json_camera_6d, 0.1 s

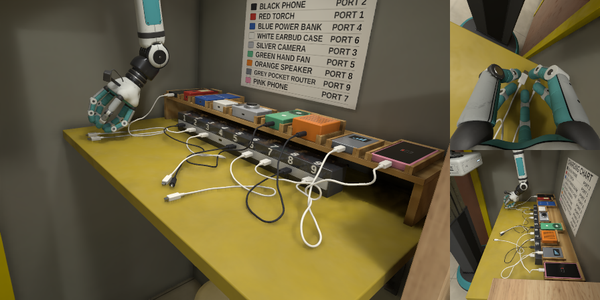R -357 -77 898, -60 80 -6, -29 -14 95, 33, tips 0 -25 147, 23 -7 146, 14 19 147, -14 20 147, -23 -7 146. Base. Camera 300, 5 -94 -34
{"arm": {"position": [-0.357, -0.077, 0.898], "rotation": [-0.750, -0.581, -0.316, -0.288, -0.143, 0.947], "gripper": 0.033, "thumb": [0.000, -0.025, 0.147], "index": [0.023, -0.007, 0.146], "middle": [0.014, 0.019, 0.147], "ring": [-0.014, 0.020, 0.147], "little": [-0.023, -0.007, 0.146]}, "base": [0.000, 0.000, 0.000]}

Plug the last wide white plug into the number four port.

{"arm": {"position": [-0.359, -0.074, 0.899], "rotation": [-0.748, -0.577, -0.327, -0.296, -0.150, 0.943], "gripper": 0.033, "thumb": [0.000, -0.025, 0.147], "index": [0.023, -0.007, 0.146], "middle": [0.014, 0.019, 0.147], "ring": [-0.014, 0.020, 0.146], "little": [-0.023, -0.007, 0.146]}, "base": [0.000, 0.000, 0.000]}
